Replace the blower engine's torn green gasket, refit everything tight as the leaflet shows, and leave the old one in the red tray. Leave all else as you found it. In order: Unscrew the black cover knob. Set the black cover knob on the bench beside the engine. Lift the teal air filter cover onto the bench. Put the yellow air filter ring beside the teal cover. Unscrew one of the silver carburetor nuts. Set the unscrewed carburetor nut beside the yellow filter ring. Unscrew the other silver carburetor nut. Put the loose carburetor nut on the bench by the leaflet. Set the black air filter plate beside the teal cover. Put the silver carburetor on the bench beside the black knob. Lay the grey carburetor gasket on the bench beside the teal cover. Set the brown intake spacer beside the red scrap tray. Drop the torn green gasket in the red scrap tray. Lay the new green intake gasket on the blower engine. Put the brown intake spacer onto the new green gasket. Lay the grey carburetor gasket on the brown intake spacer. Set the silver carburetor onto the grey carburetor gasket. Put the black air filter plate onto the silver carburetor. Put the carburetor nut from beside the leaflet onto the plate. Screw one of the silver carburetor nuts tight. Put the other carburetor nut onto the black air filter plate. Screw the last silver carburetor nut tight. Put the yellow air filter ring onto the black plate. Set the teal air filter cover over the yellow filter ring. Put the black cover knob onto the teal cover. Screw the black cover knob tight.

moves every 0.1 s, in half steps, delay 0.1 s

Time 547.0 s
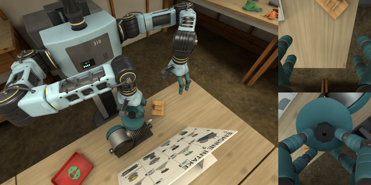C552 R486622322500600500404500530029t518477631i519522631m481519631r481480631e412575303 L535626360500600500446500584100t519558631i519442631m481442631r481558631e550582434

R514500485500648500500t500536479i500452464m500456466r500544467e511488509
R508498481500648500500t500532483i500455469m500472479r500528479e506488506
R504498480499648498500t500530485i500457472m500475482r500525482e504488505
R500498479499650498500t500527487i500460475m500478485r500523485e499488503
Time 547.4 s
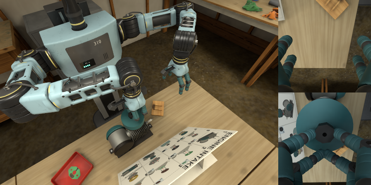C552 R489622319500600500456500590023t518481630i519520631m481504625r481494626e414573304 L535626360500600500446500584100t519558631i519442631m481442631r481558631e550582434

R495498478500650500500t500525488i500462478m500480487r500521487e494486502
R491498478500650500500t500524490i500463480m500481489r500519489e492486501
R486498481500650500500i500465481m500482490r500518489e487486498
R482498483500650500500t500523491i500466482m500483490r500517490e484486497
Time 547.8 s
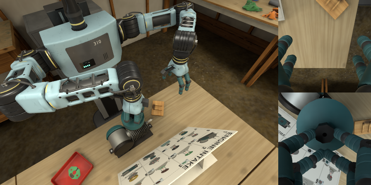C552 R489622315500600500538500592023t518480630i519520631m481504625r481494626e413571305 L535626360500600500446500584100t519558631i519442631m481442631r481558631e550582434

R479498486500648500500t500522491i499467483m500484491r500516491e482484497
R476498491500648500500t500521492i499468485m500486492r500515492e480482498
R473498496500648500500t500520493i499470486m500487493r500514493e479480498
R473498500500650500500t501519493i499471486m500488493r500513493e479478498
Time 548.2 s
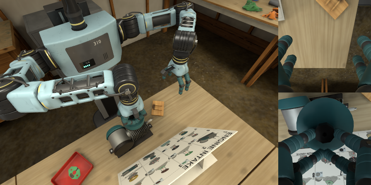C552 R486622313500600500594500533024t518480630i519520631m481504626r481494626e410568304 L535626360500600500446500584100t519558631i519442631m481442631r481558631e550582434

R474498504500650500500t501518493i499472487m500489494r500512494e479478500
R476498510500650500500t500517494i499473488m500491495r500510495e482476504
R478498516500650500500t500516495i499475490m500493496r500508496e485474507
R481498519502650499500t500515495i499476490m500494497e488472508
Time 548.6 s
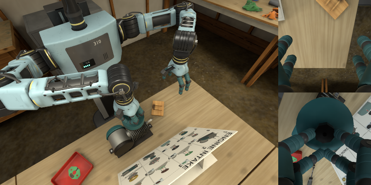C552 R483622313500600499587499451024t519480630i519520631m481504626r481493627e406564304 L535626360500600500446500584100t519558631i519442631m481442631r481558631e550582434

R484498522502650499500t500514495i499477491r500507497e493472511
R488500523502648499500t500513496i499478492m500495498r500505498e498470513
R493500523500648500500i499479492m500496498e504470518
R499498523500648500500t500512496i499480492r500504498e509468522
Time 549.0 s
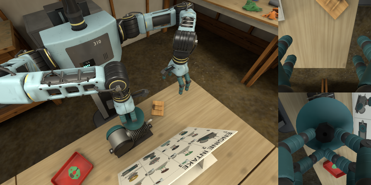C552 R480622316500600500522500402025t519480631i519521631m481505626r481493627e405559306 L535626360500600500446500584100t519558631i519442631m481442631r481558631e550582434

R503498524500650500500i499481493m500497499r500503499e514470525
R507498521502642499500t500511497i499481493m500498499e517470526
R505500515502604499500i499482493r500502499
Ri499482494m500498499
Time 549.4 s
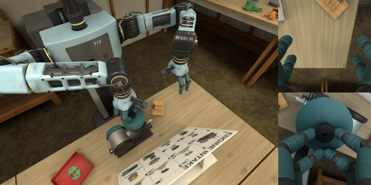C552 R481622320500600500442500418025t519480631i519521631m481506627r481493627e406554310 L535626360500600500446500584100t519558631i519442631m481442631r481558631e550582434

Rt500511497i499483494m500499499r500502499
Rt500510497i499483494r500501499
Ri499484494m500499500
Ri499484494
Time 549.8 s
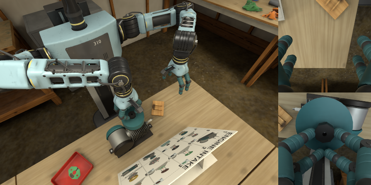C552 R482622321500600500424500435025t519480631i519521631m481506627r481492627e407552311 L535626360500600500446500584100t519558631i519442631m481442631r481558631e550582434

Rt500505499i499492498m500499500r500501500
Rt499500500i500499500m500500499r500501500
Rt500498500i500502500m500502500r500498500
Rt500496500i500504500m500504500r500496500
R493500498500472500500t500493500i500507500m500513502r500488502
R491498490500428500500m500515503r500486503
R488498483500386500500t500498500i500502500m500514503r500487503e489528478
